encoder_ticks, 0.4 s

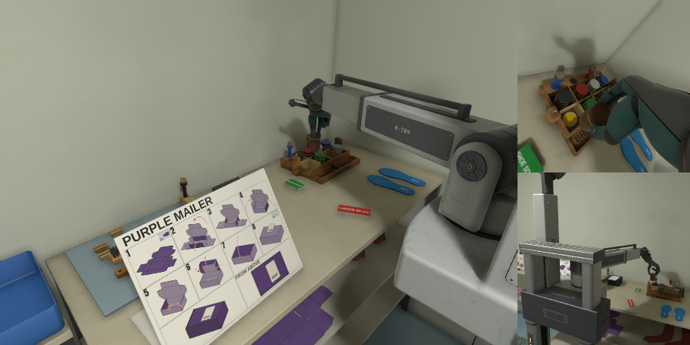R joints 19 88 169 -29 -64 52, 718 -312 188, -1 0 -100, 44 -90 -1, 40, tips 15 17 122, 24 71 123, 6 72 123, -8 29 64, -17 31 56. Torso joints 706. Base. Camera -70 694 675, 66 -59 -46, -67 -74 -2
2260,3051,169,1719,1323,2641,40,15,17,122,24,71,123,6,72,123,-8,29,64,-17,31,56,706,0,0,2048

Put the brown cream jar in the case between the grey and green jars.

2322,3043,200,1775,1377,2534,25,16,33,119,23,63,122,6,64,121,-8,29,63,-17,31,57,706,0,0,2048
